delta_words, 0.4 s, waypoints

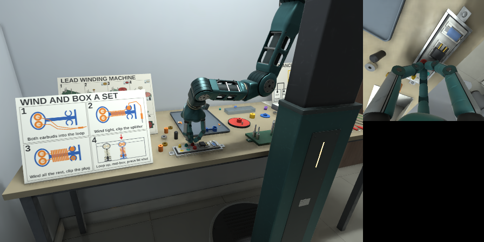R 50 419 775, 1 100 0, 32 0 -95, 4, tips 0 -9 153, 10 6 152, -9 5 152. Base. Camera 468, 0 40 92, 100 -1 0

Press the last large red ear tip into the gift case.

R down 3 close 4t500503500i495496500m505497500 B500500500
